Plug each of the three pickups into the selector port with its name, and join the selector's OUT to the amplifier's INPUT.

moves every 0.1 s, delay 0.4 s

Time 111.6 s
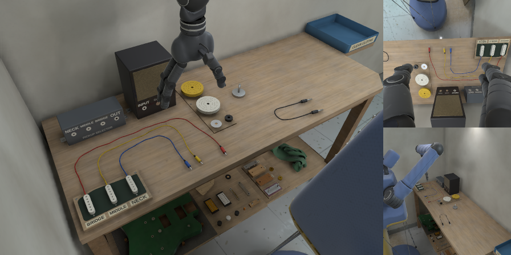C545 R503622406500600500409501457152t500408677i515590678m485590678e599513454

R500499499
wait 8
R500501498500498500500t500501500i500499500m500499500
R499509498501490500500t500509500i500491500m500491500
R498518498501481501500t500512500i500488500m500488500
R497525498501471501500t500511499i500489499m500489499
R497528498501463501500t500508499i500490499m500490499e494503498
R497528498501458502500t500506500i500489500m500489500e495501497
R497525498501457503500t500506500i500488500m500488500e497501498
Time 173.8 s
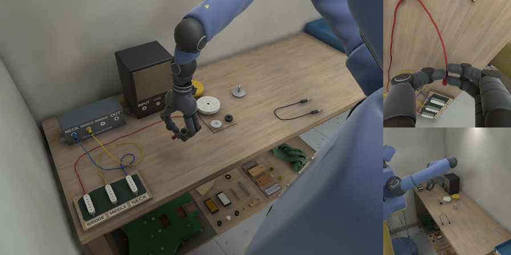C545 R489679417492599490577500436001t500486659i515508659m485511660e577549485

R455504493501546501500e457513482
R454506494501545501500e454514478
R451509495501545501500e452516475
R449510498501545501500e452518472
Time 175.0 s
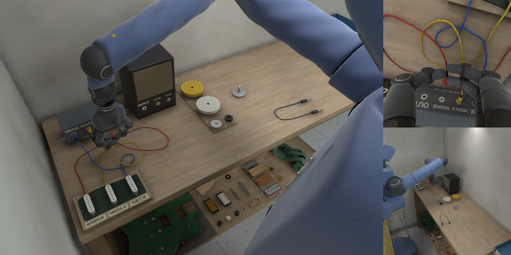C545 R431688420492599512421501438001t500486659i515508659m485511660e526565461

R500499499501500500500
hold
R500499500
R499500502500499500500
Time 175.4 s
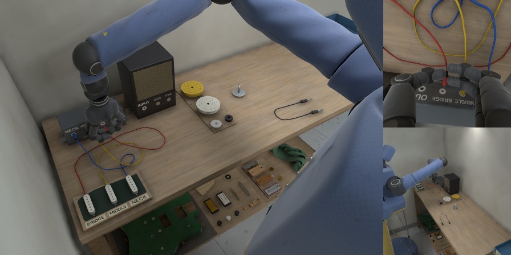C545 R425690427492599513420501440001t500486659i515508659m485511660e524568459

R499501505500498500500
R498501506500498500500
R497500506
R497499504
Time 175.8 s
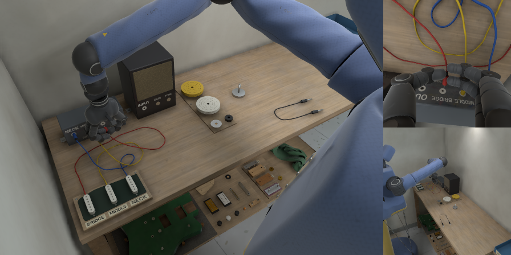C545 R425690428492599514420502440001t500486659i515508659m485511660e524568459

R497499502
R497500502
R497501503e498501498
R497501504
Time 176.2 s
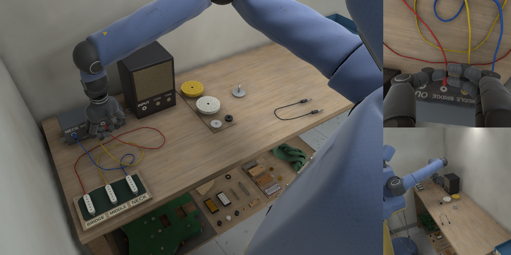C545 R424690430492599513421502439001t500486659i515508659m485511660e524569460

R498499503t500505497
R498498502t500504497i500499500
Rt500505497
Rm500494498
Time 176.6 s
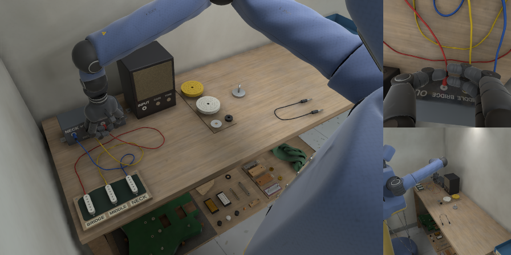C545 R423691432492599513421502439001t500486659i515508659m485511660e524569460

Ri500498499
Rt500507496m500493497
Rt500508495i500496498m500492497
R500498500
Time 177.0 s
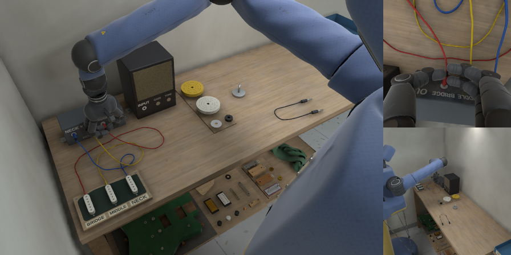C545 R422691433492599513421502439001t500486659i515508659m485510660e524569459

R499498502
R498499503
R497499504
R497499505
R496499505
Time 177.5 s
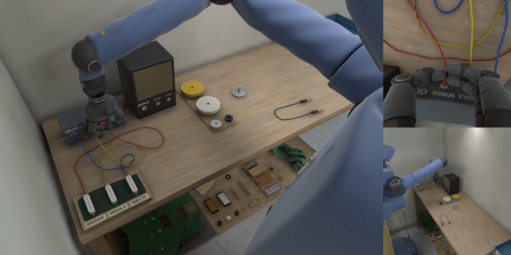C545 R422691433492599513421502439000t500486659i515507659m485510660e524569459

R497499505
R497499505
hold
R497498505
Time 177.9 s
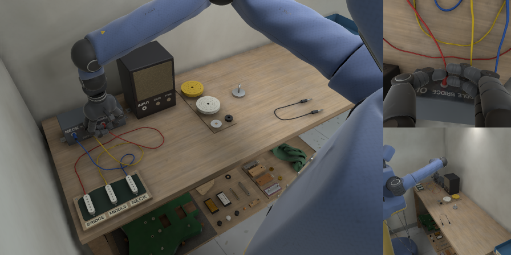C545 R422691434492599513421502439000t500486659i515507659m485510660e524569459

hold
hold
R499499502
R501499499
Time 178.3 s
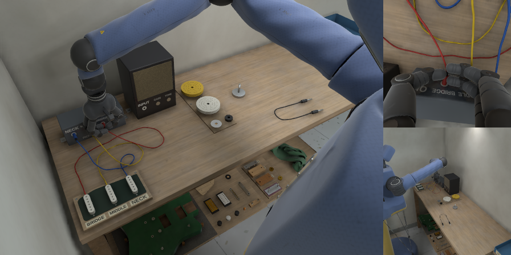C545 R421691434492599513421502439000t500487659i515507659m485510660e523569459

hold
R501498499
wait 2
R501499500i500498499m500493497
R500499500t500502497i500504500m500499498
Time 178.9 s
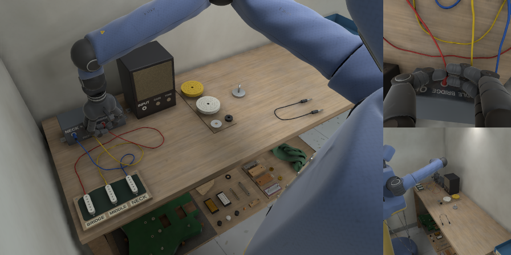C545 R421691434492599513421501439000t500487659i515507659m485510660e524569459

Rt500495499i500510501m500506499
Rt500493500i500511502m500508500
Rt500493501m500508501
Rt500497500
Rm500502500
hold
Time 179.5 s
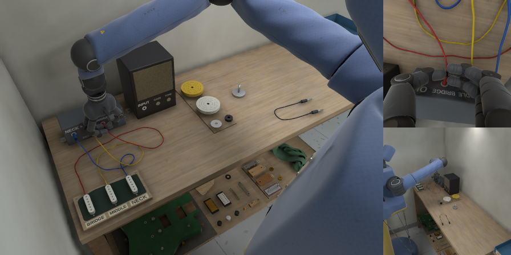C545 R421691434492599513421502439001t500486659i515509659m485511660e524569459

R502493496t500496500i500504500m500505500
R504482493m500506500
R513472486m500504500e508483502
R525467477m500501500e513467500
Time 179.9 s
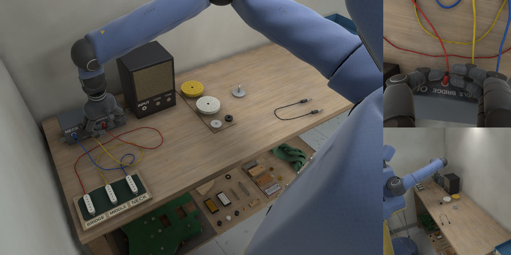C545 R421691435492599513421502439016t500480658i515518660m485518660e524569459

R540468475499502500500m500499500e521460503
R554473481499505499500e530468512
R563480493499510499500e537476520
R566486505499515499500e541472518
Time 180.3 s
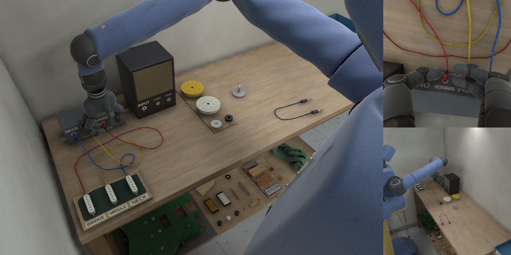C545 R424685432492599513421501439024t500476658i515522660m485523660e526565460

R566490514499519499500e544477520
R566492518498521498500e546490525
R565494521498524498500e549498529
R564496524499526499500e550499527
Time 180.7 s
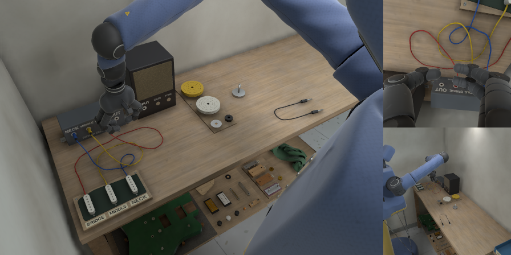C545 R445674425492599514417501445024t500476658i515522660m485523660e538550464

R564499525499527499500e551487518
R564500526499527498500e552486515
R564500525499527499500e556497519
R564503525499528499500e559508523
